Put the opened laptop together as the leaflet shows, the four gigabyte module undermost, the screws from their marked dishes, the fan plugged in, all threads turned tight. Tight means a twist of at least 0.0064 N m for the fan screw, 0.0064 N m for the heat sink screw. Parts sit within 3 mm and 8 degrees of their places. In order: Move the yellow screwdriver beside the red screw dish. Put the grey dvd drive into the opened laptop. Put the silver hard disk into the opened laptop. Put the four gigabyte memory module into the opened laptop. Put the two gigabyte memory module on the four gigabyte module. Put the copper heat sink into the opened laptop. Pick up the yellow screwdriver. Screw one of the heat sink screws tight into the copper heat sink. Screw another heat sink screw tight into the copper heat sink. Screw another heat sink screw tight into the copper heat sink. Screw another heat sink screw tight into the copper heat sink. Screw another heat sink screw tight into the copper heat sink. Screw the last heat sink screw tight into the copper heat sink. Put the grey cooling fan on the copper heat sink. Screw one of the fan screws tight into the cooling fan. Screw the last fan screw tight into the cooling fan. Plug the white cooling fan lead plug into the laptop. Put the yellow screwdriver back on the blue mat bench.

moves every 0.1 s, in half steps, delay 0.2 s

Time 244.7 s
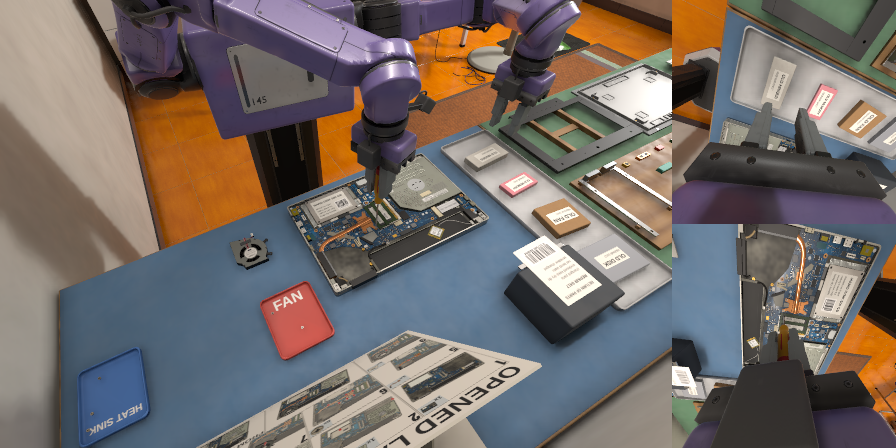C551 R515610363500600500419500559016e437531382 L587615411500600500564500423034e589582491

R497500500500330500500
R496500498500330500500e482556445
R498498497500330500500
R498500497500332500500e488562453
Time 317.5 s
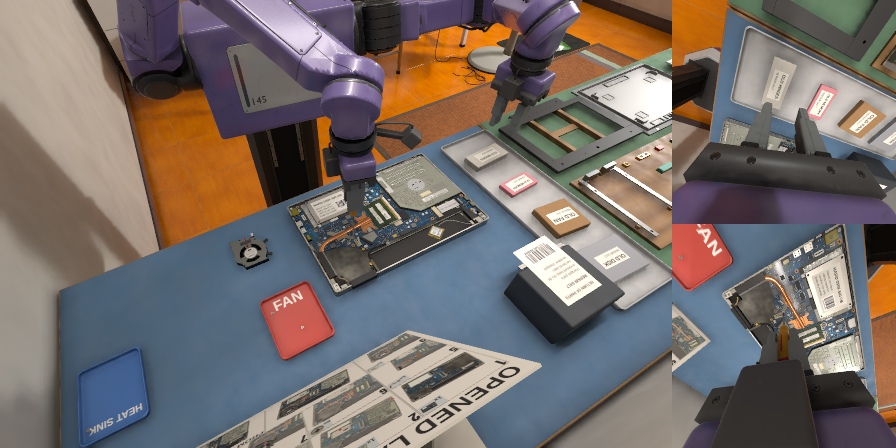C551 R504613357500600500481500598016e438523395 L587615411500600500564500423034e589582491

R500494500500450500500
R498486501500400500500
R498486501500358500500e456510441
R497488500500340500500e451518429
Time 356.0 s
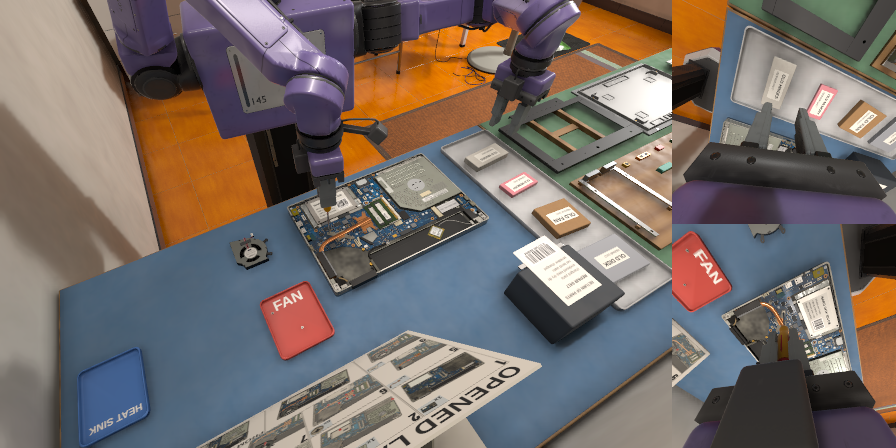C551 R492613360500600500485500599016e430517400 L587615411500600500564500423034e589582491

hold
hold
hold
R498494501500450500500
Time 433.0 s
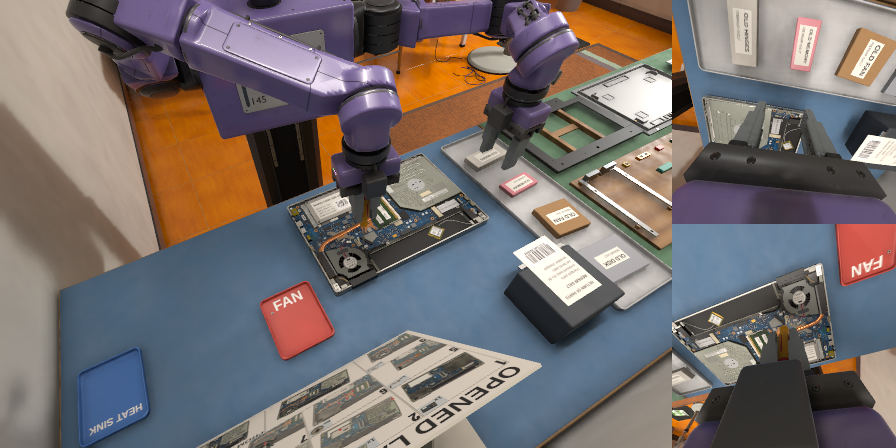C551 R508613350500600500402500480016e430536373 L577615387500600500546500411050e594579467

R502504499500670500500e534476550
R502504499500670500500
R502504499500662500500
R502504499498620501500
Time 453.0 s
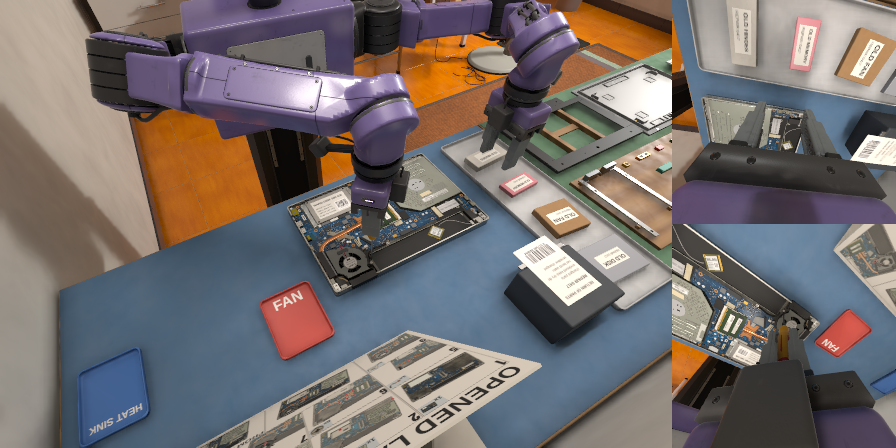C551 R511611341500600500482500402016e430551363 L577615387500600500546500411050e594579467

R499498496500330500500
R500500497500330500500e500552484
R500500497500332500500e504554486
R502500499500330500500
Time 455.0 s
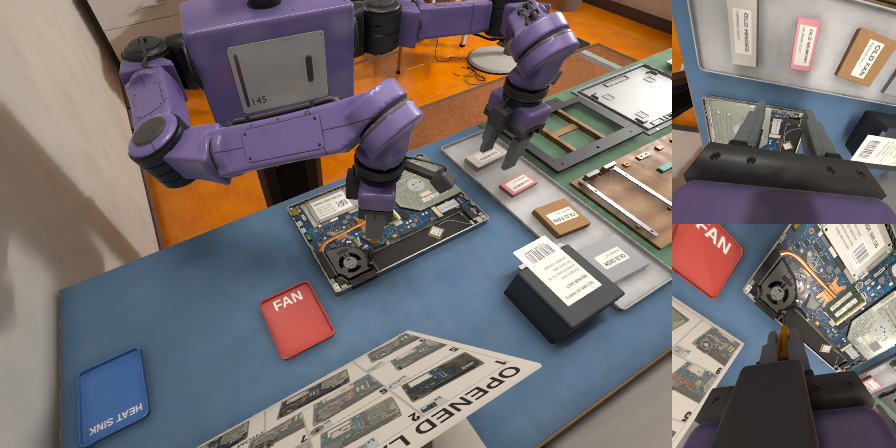C551 R512613341500600500525500597016e433580358 L577615387500600500546500411050e594579467

R498504497500670500500e488448501
R498504497500670500500
R496504498500670500500e491452505
R497504500500670500500
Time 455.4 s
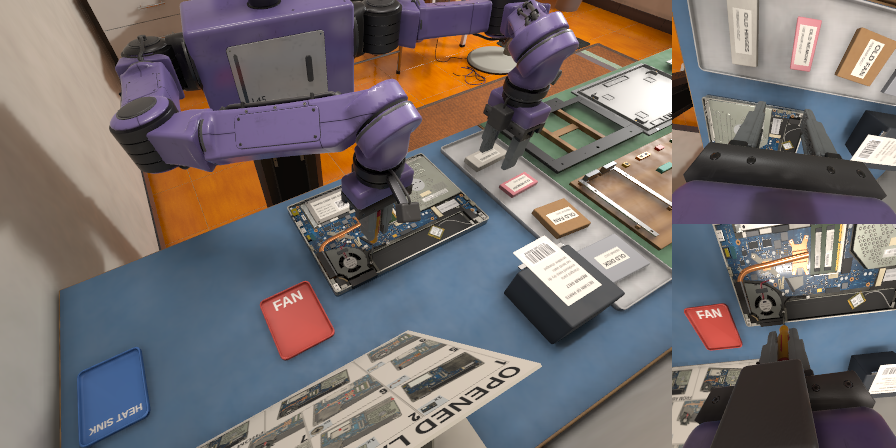C551 R512613341500600500591500541016e431572357 L577615387500600500546500411050e594579467

R497504500500670500500e495452509
R498504501500670500500
R498504501500670500500e501452514
R498504501501670502500
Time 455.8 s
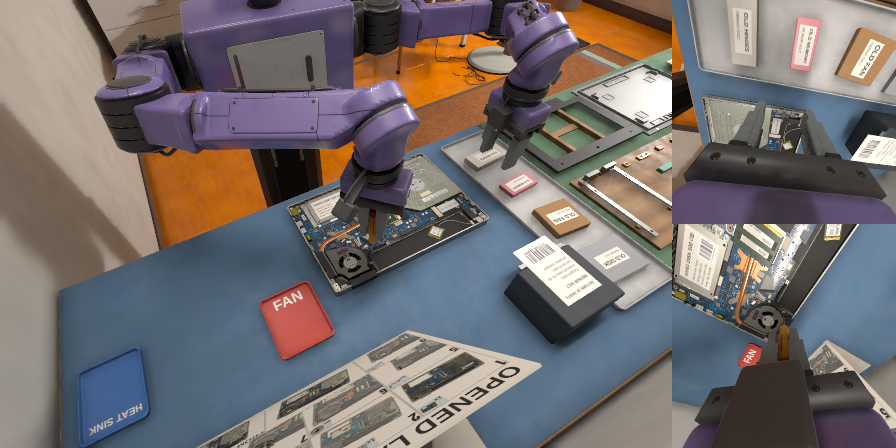C551 R511613341500600500589500455016e429564358 L577615387500600500546500411050e594579467

R498504501501668502500e506450521
R500504503500668500500
R500504503500670500500e510450525
R500504503500670500500
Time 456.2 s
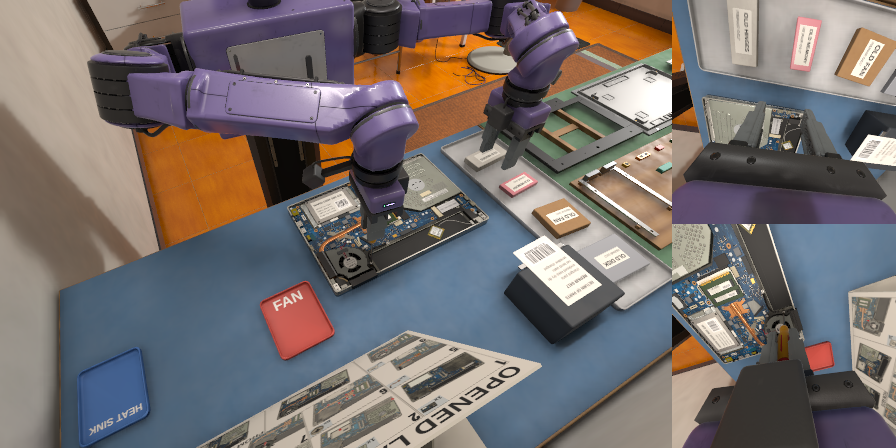C551 R511613341500600500520500402016e429556361 L577615387500600500546500411050e594579467

R501504502500670500500e516456530
R501504502500670500500
R501504502500670500500e522460534
R503504500500670500500
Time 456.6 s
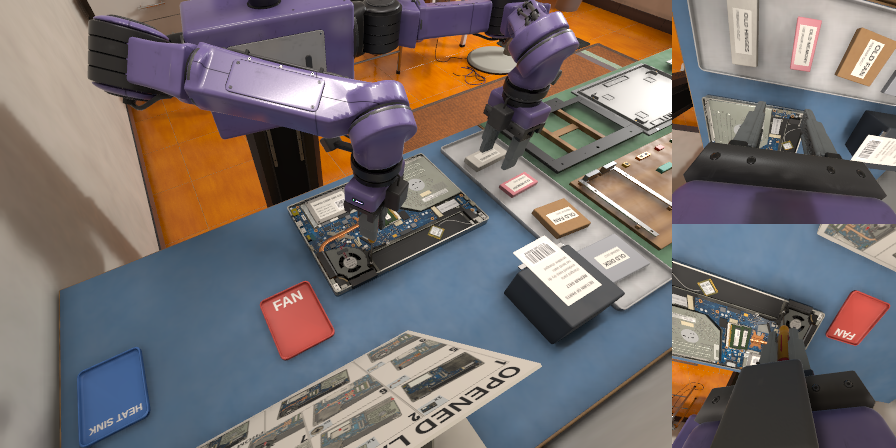C551 R511613342500600500436500423016e431548365 L577615387500600500546500411050e594579467

R503504500500670500500
R503504500500670500500e526470536
R503504500500668500500
R503504500500668500500e526476536
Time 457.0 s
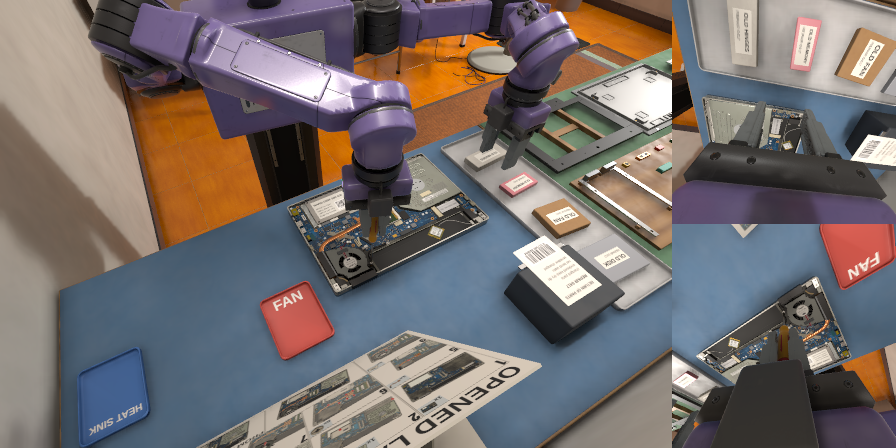C551 R512613342500600500400500502016e434542371 L577615387500600500546500411050e594579467

R502504499500668500500
R502504499500662500500
R502502499500620500500
R502502499500572500500
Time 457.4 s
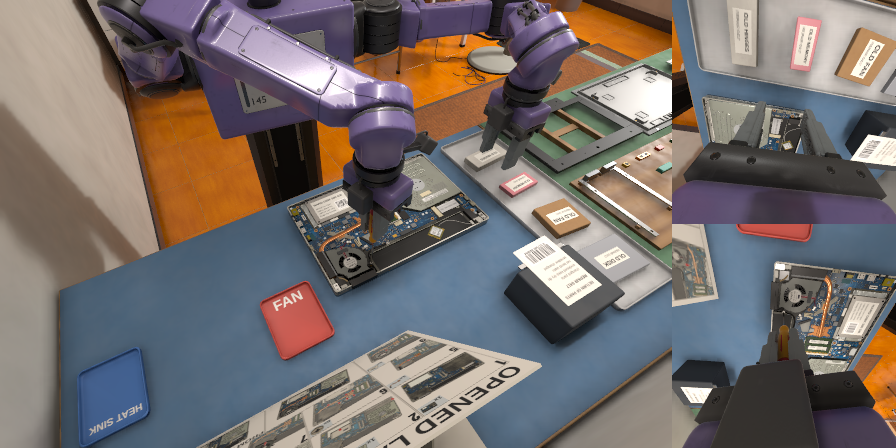C551 R512613342500600500439500579016e438537377 L577615387500600500546500411050e594579467

hold
hold
hold
hold
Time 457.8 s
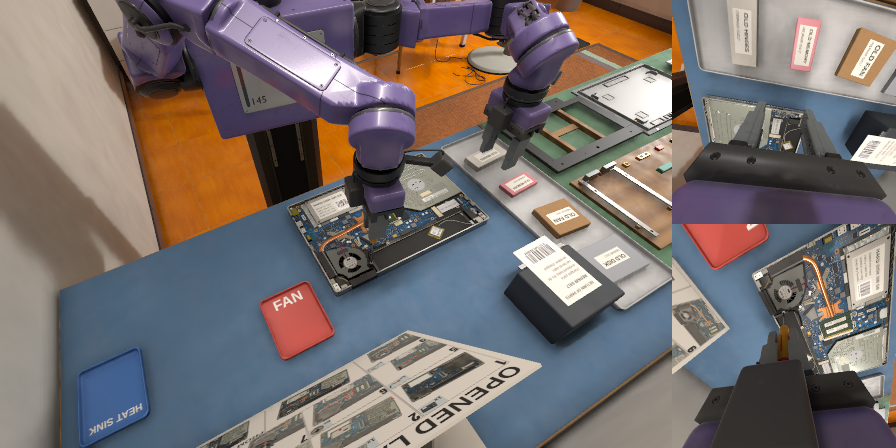C551 R512613341500600500477500597016e441535381 L577615387500600500546500411050e594579467

hold
hold
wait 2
R501494502500450500500
R500486503500400500500
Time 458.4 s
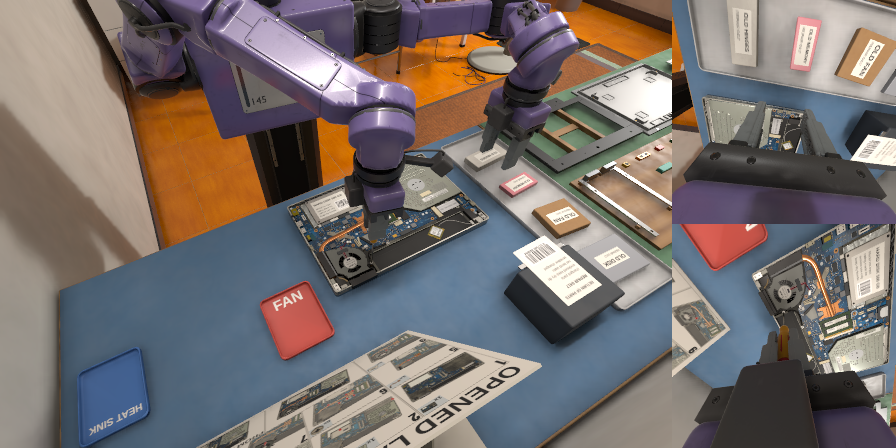C551 R512613341500600500477500597016e442535381 L577615387500600500546500411050e594579467

R498484501500356500500
R497488502500338500500e469520458
R496494501500332500500e468528454
R497498500500332500500
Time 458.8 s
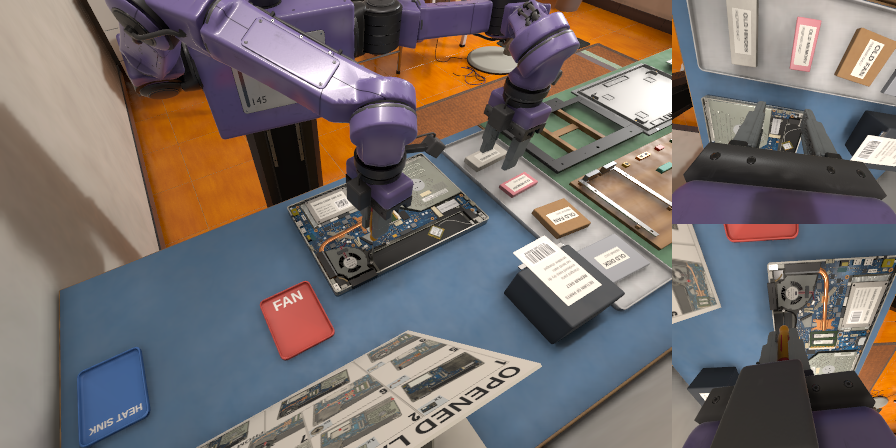C551 R512611342500600500434500575016e440536379 L577615387500600500546500411050e594579467

R497500500500332500500e473536455
R497500500500332500500
R497500500500330500500e477542457
R496498498500330500500
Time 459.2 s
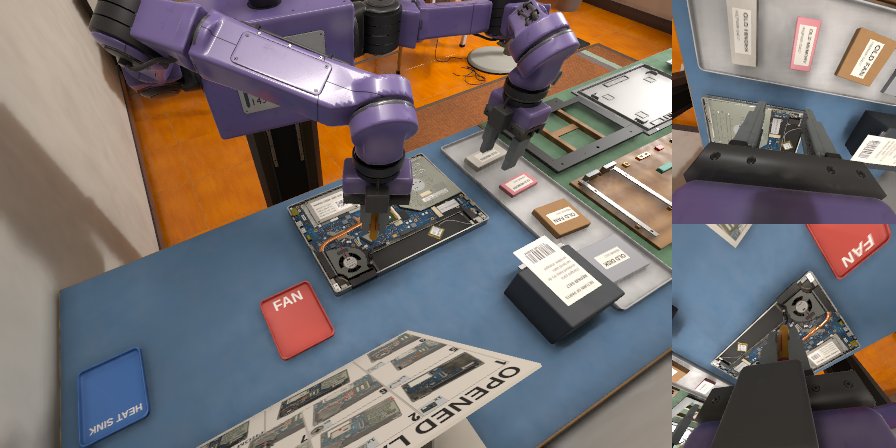C551 R512611342500600500400500496016e435540372 L577615387500600500546500411050e594579467

R498500497500330500500e480548462
R498500497500332500500
R499500498500332500500e488552469
R500500497500332500500
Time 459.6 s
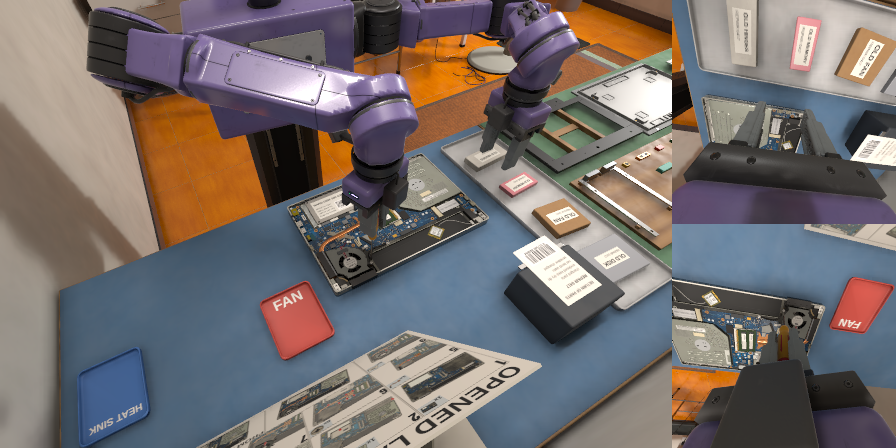C551 R511611342500600500441500419016e431546366 L577615387500600500546500411050e594579467

R500500497500330500500e490554475
R500500497500330500500
R500500497500330500500e497556480
R500500497500332500500
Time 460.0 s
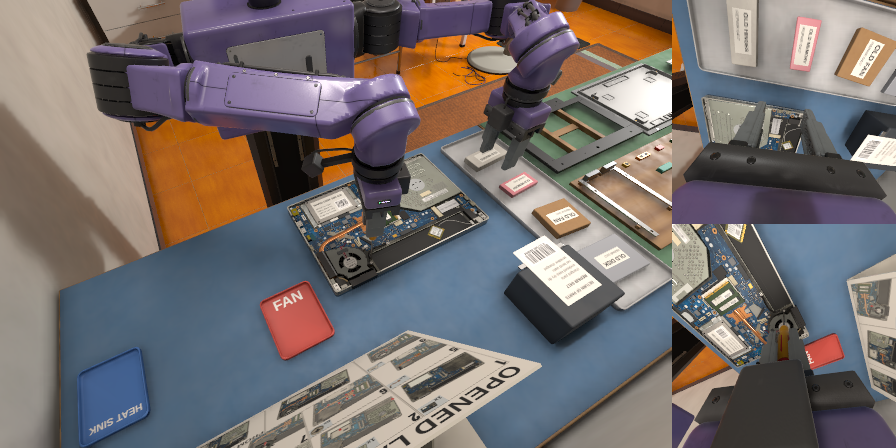C551 R511611341500600501526501404016e430554362 L577615387500600500546500411050e594579467

R500500497500332500500e503556485
R503500498500332500500
R502500499500330500500e507556489
R503500500500330500500
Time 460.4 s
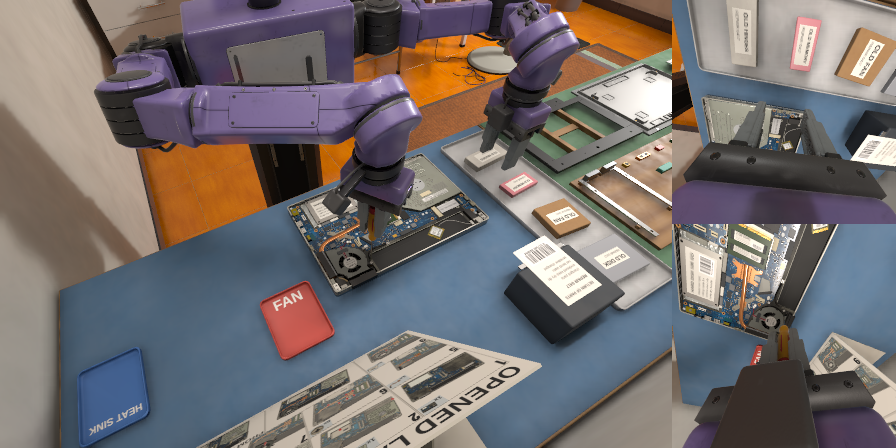C551 R511611341500600500592501460016e430562359 L577615387500600500546500411050e594579467

R503500500502330499500e509556495
R501500502502330499500
R501500502502330499500e510556500
R502500503500330500500
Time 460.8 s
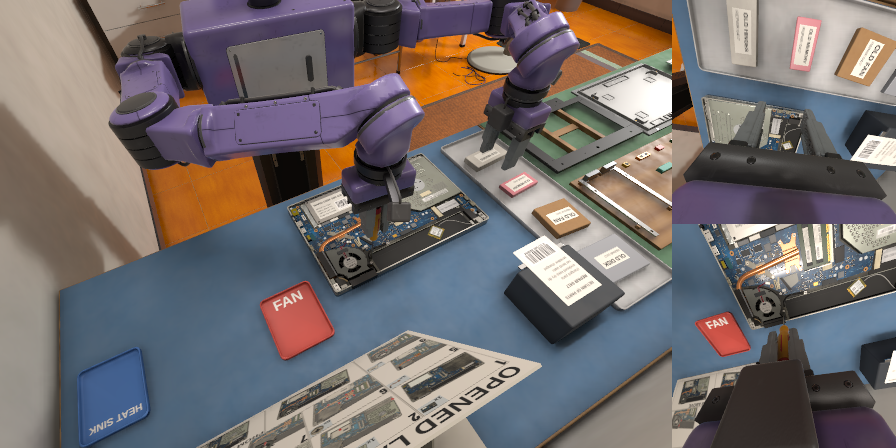C551 R512611341500600500588500547016e431570358 L577615387500600500546500411050e594579467

R502504503499330498500e515558503
R501508504500340500500
R498512501500382500500
R498514501500438500500
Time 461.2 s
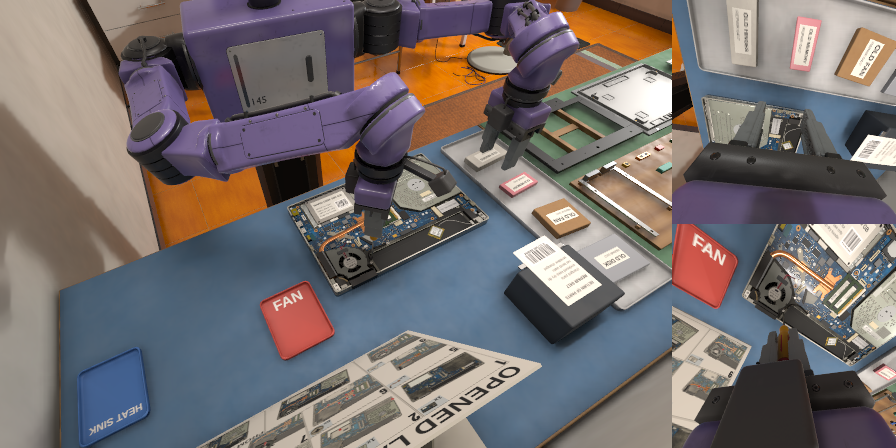C551 R512611341500600500518500598016e433578358 L577615387500600500546500411050e594579467

R499512498500518500500e497506500
R500508500500588500500e492484496
R499504498500636500500e491466495
R499502498500658500500
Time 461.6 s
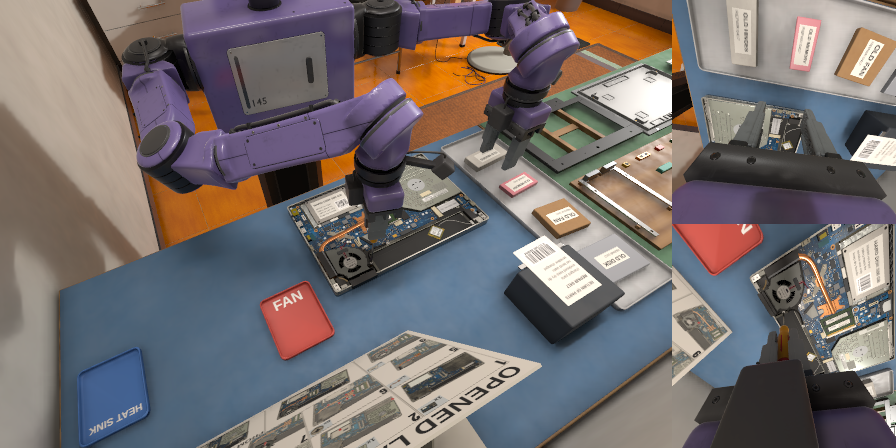C551 R512613341500600500488500599016e434583358 L577615387500600500546500411050e594579467

R498504497500666500500e483452495
R498504497500670500500
R498504497500670500500e487450500
R498504497500670500500
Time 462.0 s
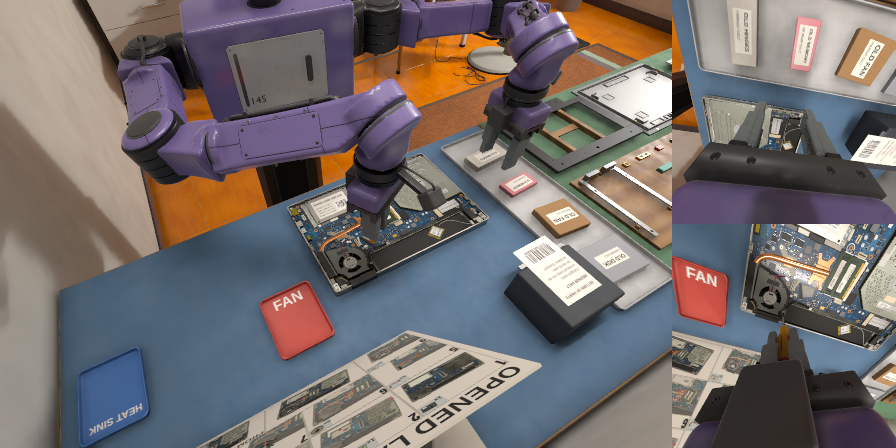C551 R512613341500600500564500577016e432577357 L577615387500600500546500411050e594579467

R496504498500670500500e490454503
R497504500500670500500
R497504500500670500500
R497504500500670500500e496448511
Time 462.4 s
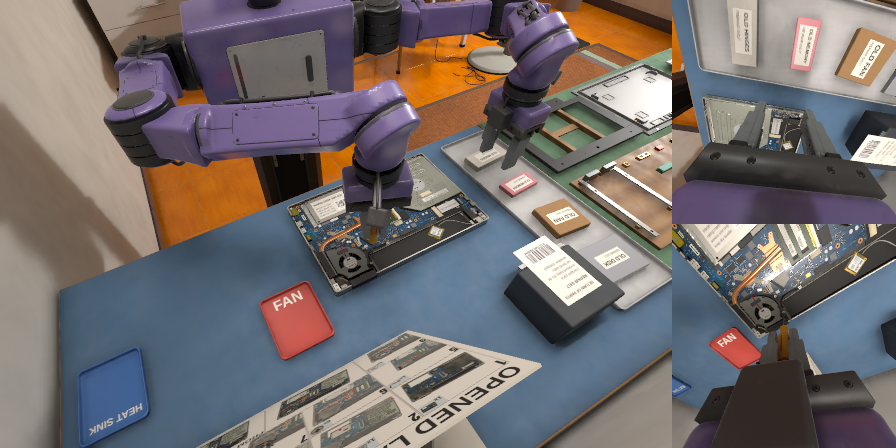C551 R511613341500600500600500498016e430569357 L577615387500600500546500411050e594579467

R498504501500670500500
R498504501501670502500e502452516
R498504501500670500500
R500504503500670500500e506452521
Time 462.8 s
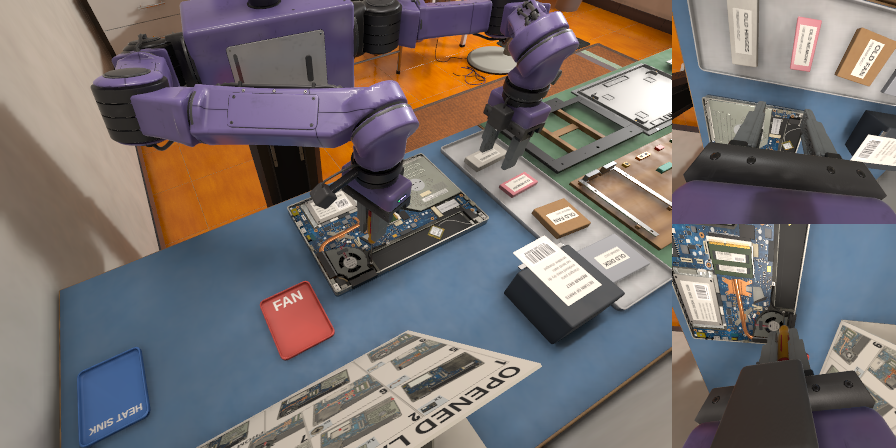C551 R511613341500600500561500421016e429561359 L577615387500600500546500411050e594579467

R500504503500670500500
R500504503500670500500e510454525
R501504502500670500500
R501504502500670500500
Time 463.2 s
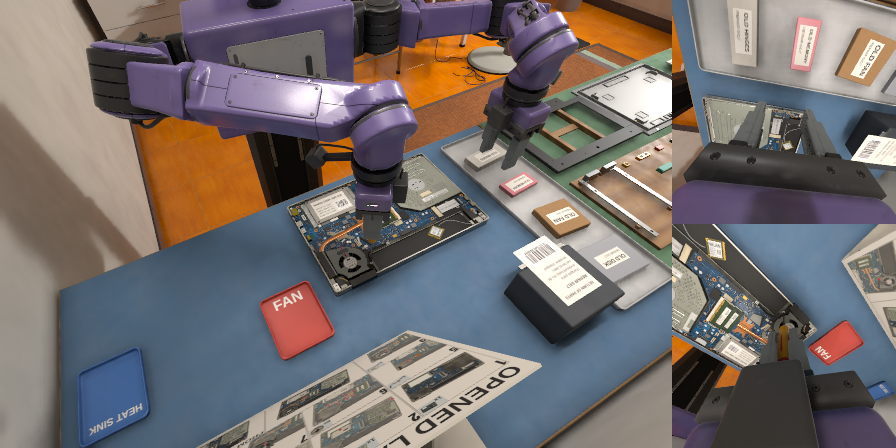C551 R511613341500600500476500403016e430553362 L577615387500600500546500411050e594579467

R501504502500670500500e520456535
R503504500500670500500
R503504500500670500500
R503504500500670500500e528464539
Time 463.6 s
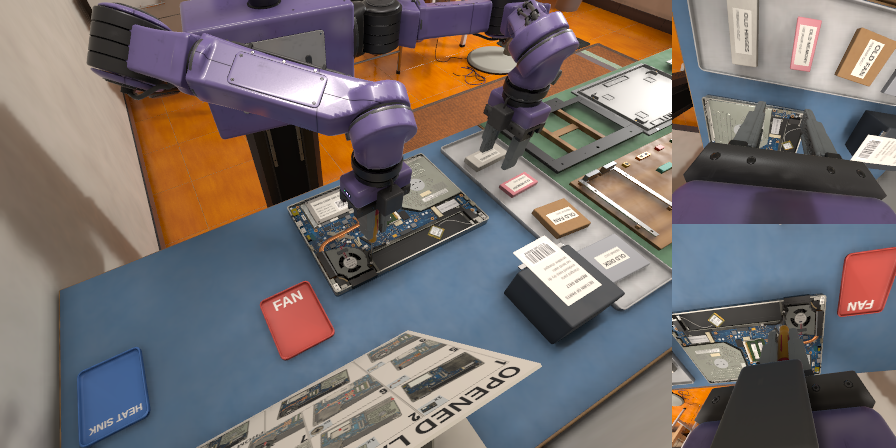C551 R511613342500600500409500459016e432546367 L577615387500600500546500411050e594579467

R503504500500670500500
R502504499500668500500
R502504499500668500500e532474544
R502504499500660500500
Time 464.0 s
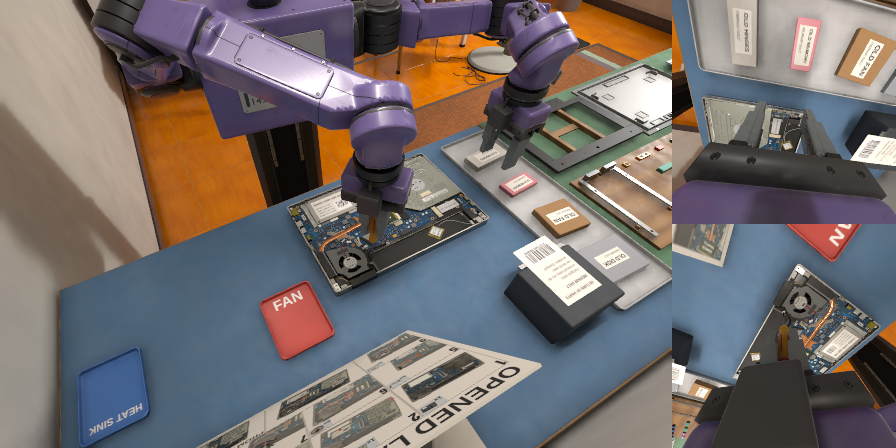C551 R512613342500600500411500545016e436540373 L577615387500600500546500411050e594579467

R502504499500620500500
R502504499500572500500
hold
hold
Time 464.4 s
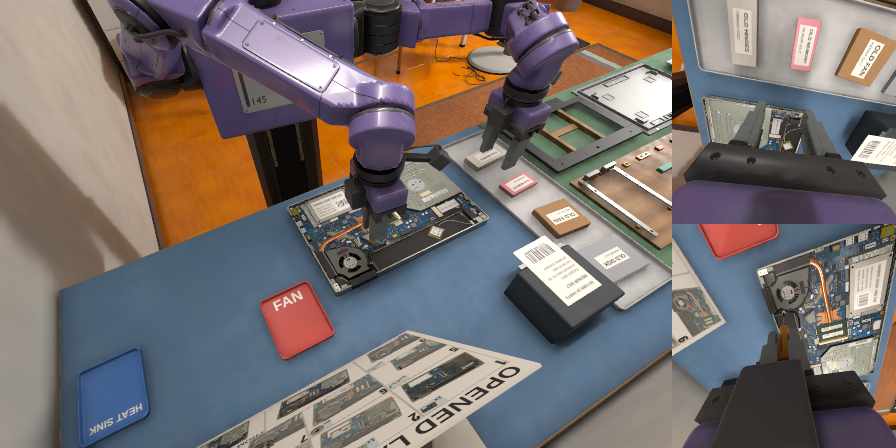C551 R512613341500600500469500595016e440536379 L577615387500600500546500411050e594579467

hold
hold
hold
hold
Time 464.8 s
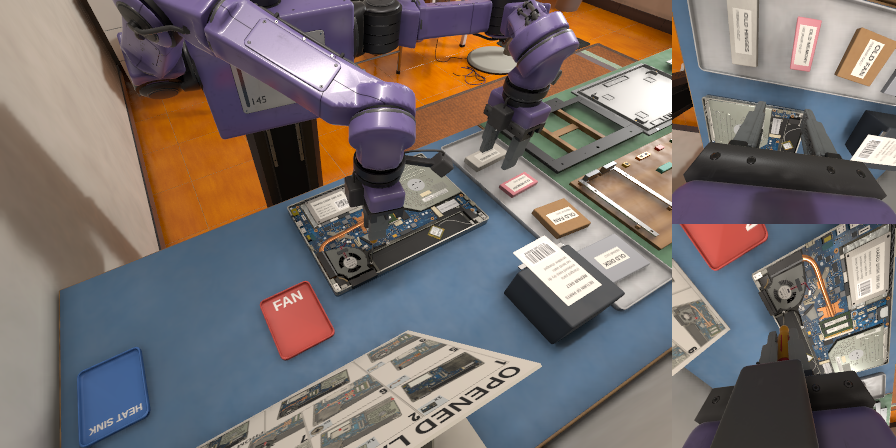C551 R512613341500600500477500597016e441536381 L577615387500600500546500411050e594579467

R500494500500450500500
R500486503500400500500e479510473
R498484501500356500500e469516461
R497486502500338500500e467524455
R496494501500334500500e470528455
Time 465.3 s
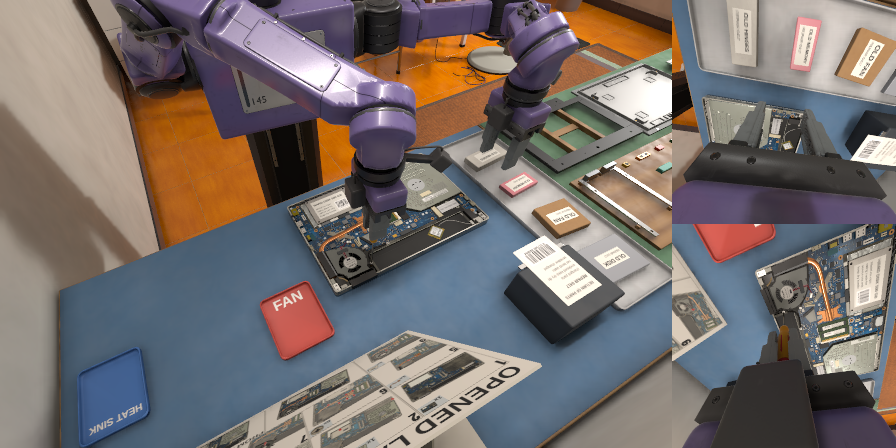C551 R512613341500600500460500592016e440536379 L577615387500600500546500411050e594579467

R496498501500332500500
R497500500500332500500e474536457
R497500500500330500500
R497500500500330500500e478546459
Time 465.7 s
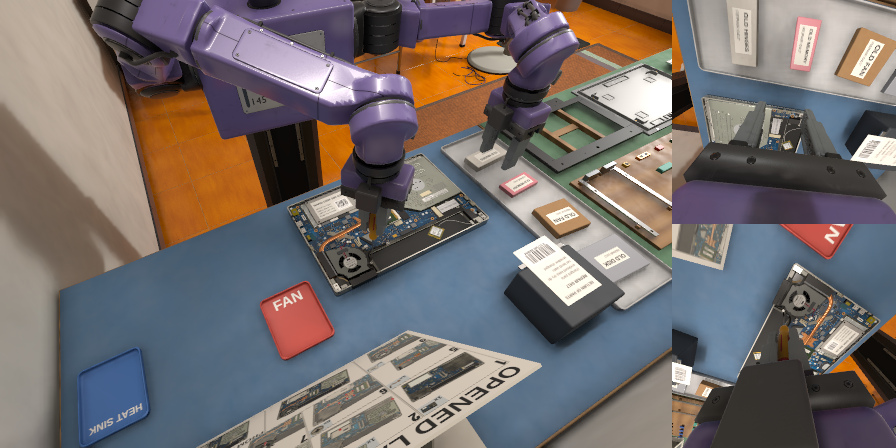C551 R512611342500600500404500529016e435540373 L577615387500600500546500411050e594579467

R497500500500330500500
R498500497500332500500e484550464
R498498497500332500500
R499498496500332500500e489552470
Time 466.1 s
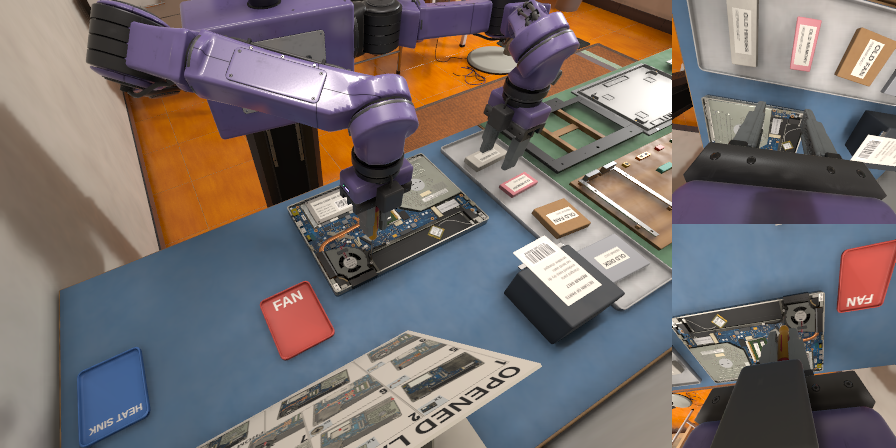C551 R511611342500600500418500443016e432546367 L577615387500600500546500411050e594579467

R499500496500330500500
R500500497500330500500e496556475
R500500497500330500500
R500500497500332500500e498556481
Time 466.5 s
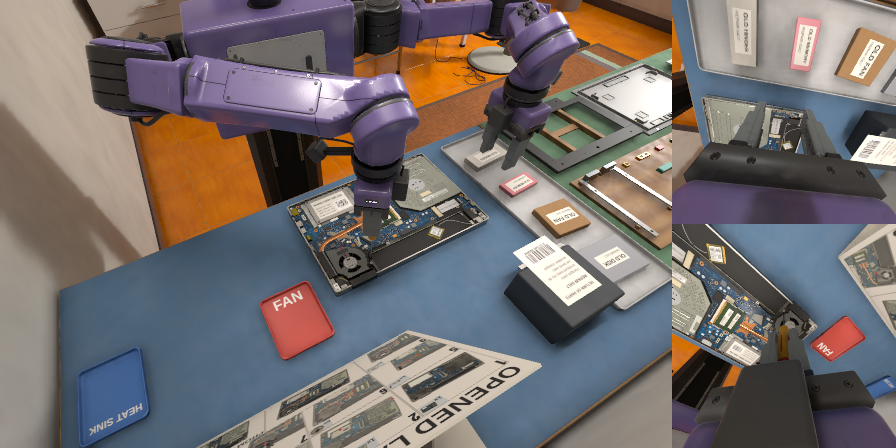C551 R511611341500600501493501400016e430553362 L577615387500600500546500411050e594579467

R500500497500332500500
R502500499500330500500e503556488
R502500499500330500500
R503500500500330500500e509556493
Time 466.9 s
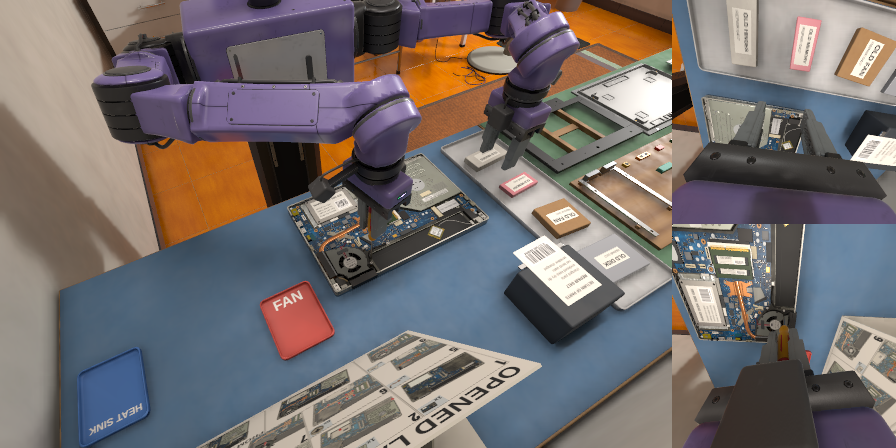C551 R511611341500600501574501432016e430562359 L577615387500600500546500411050e594579467

R503500500500330500500
R503500500500332500500e513556497
R503500500500332500500
R501500502502332499500
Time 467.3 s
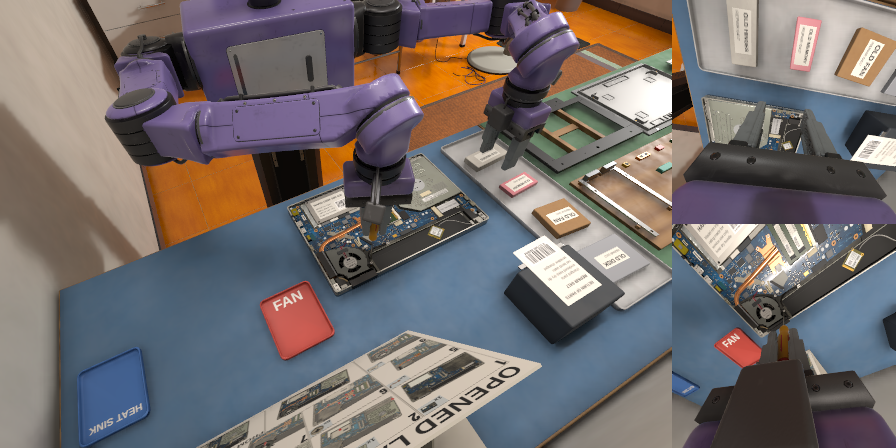C551 R512611341499600500599500516016e431570358 L577615387500600500546500411050e594579467

R501502502502330499500e512554503
R500504503502330499500
R500508503500338500500e511542504
R500512503500380500500
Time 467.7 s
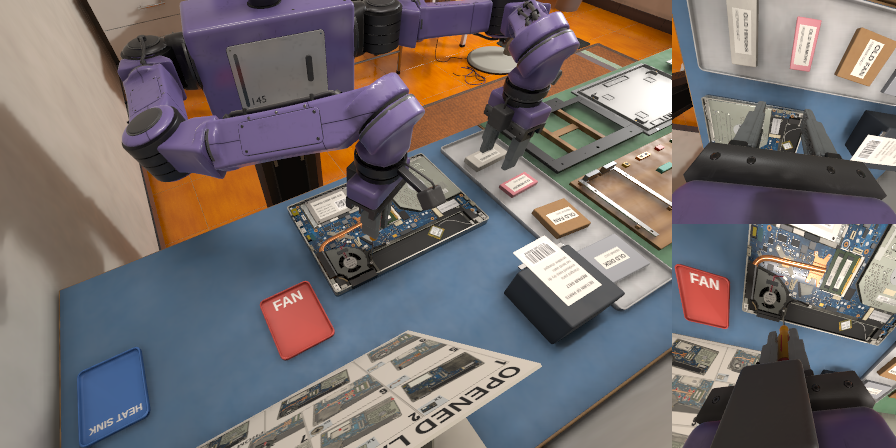C551 R512611341500600500550500587016e433577358 L577615387500600500546500411050e594579467

R501514502500438500500
R500512500500520500500
R500506497500588500500e489478496
R499504498500636500500
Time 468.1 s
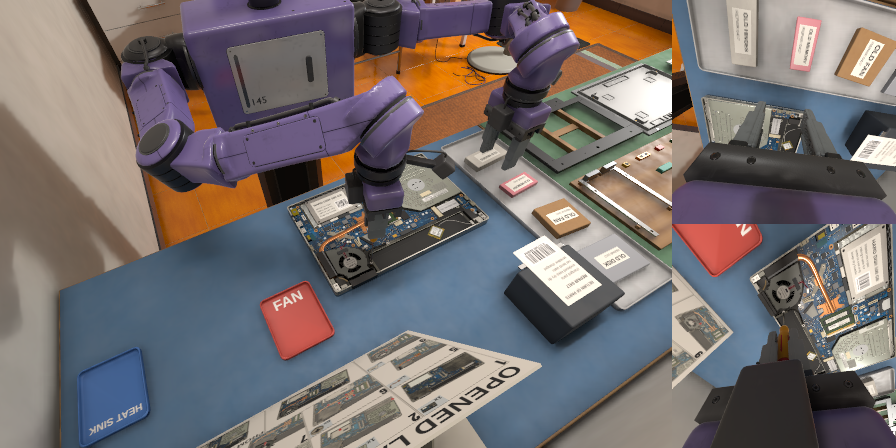C551 R512612341500600500482500598016e434583358 L577615387500600500546500411050e594579467

R499502498500658500500e483454495
R498504497500666500500
R498504497500668500500e486452498
R498504497500670500500
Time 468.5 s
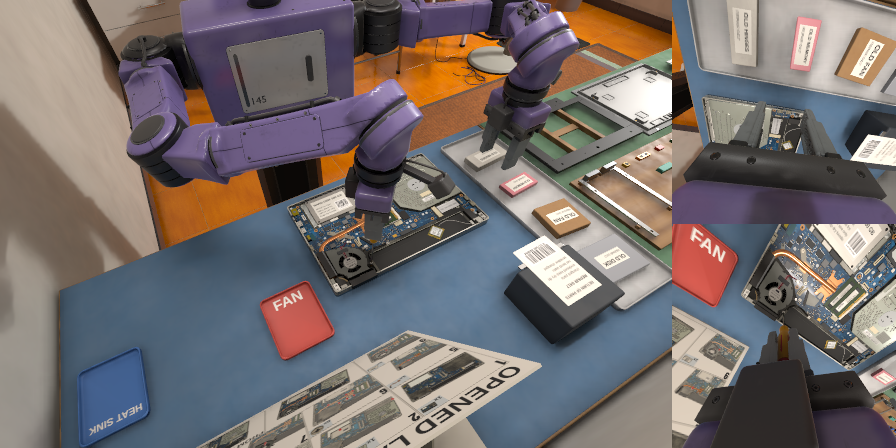C551 R512613341500600500535500594016e432578357 L577615387500600500546500411050e594579467

R496504498500670500500e488456501
R497504500500670500500
R497504500500670500500
R497504500501670502500e496448511
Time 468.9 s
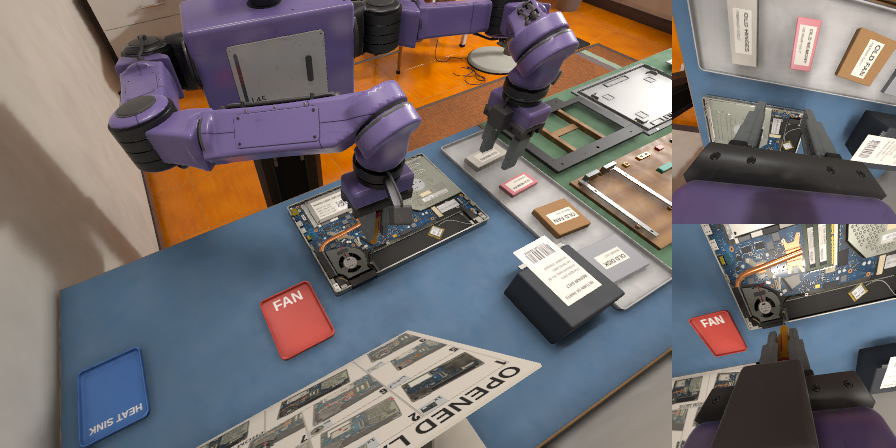C551 R512613341500600500595500531016e430570357 L577615387500600500546500411050e594579467

R497504500501670502500
R498504501501670502500e501452514
R498504501500670500500
R498504504498670501500e505452519
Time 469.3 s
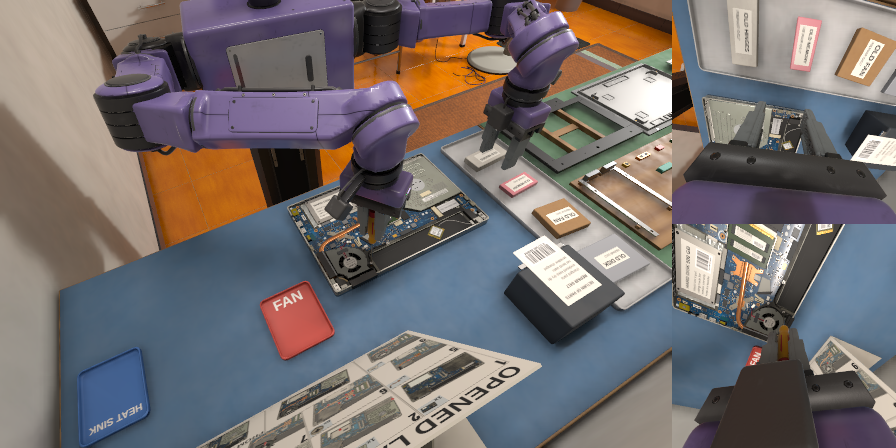C551 R511613341501600500584500445016e429562359 L577615387500600500546500411050e594579467

R500504503498670501500
R500504503501670502500
R500504503501670502500e512452529
R501504502500670500500
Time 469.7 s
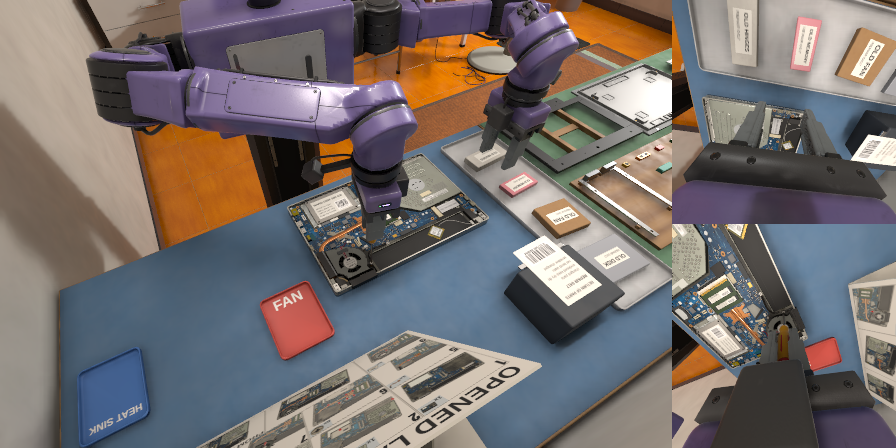C551 R511613341500600500509500400016e430554361 L577615387500600500546500411050e594579467

R501504502500670500500e518458532
R501504502500670500500
R501504502500670500500e523460538
R503504500500668500500
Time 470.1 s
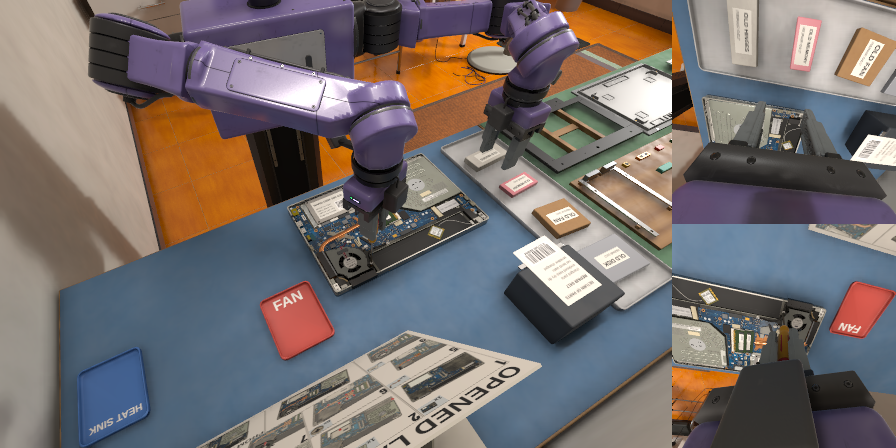C551 R511613342500600500428500431016e432547366 L577615387500600500546500411050e594579467

R503504500500668500500e527466540
R503504500500668500500
R502504499500670500500
R502504499500670500500e533474545
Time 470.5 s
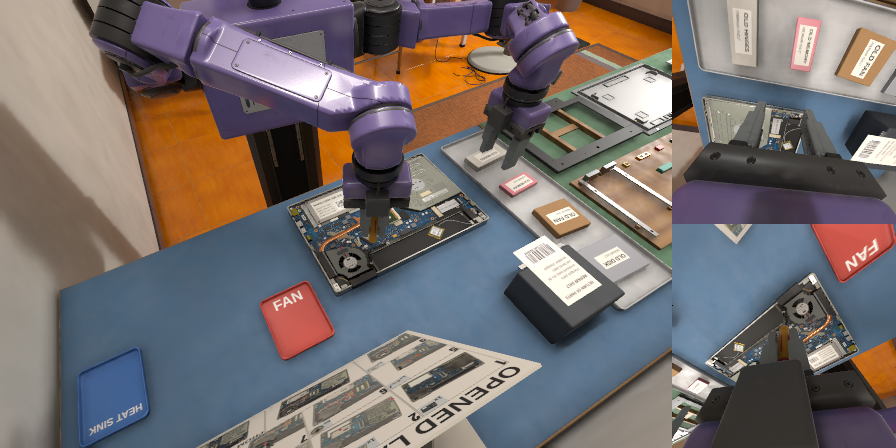C551 R512613342500600500401500513016e435541372 L577615387500600500546500411050e594579467

R502504499500662500500
R502504499500620503500
hold
R502504499498530501500
